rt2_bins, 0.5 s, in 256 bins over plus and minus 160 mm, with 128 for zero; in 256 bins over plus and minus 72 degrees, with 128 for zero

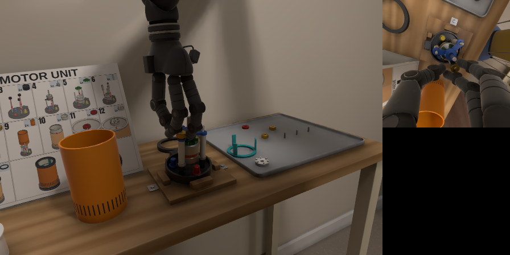R 549 -18 135, -1 0 -100, -100 9 1, 7, tips 0 -12 175, 15 33 179, -15 3 174. Base. Camera 163 308 307, 68 -66 -32, -71 -70 -7

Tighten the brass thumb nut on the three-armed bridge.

0 128 128 128 128 128 128 255 128 141 121 128 116 125 128 118 123 128 128 128
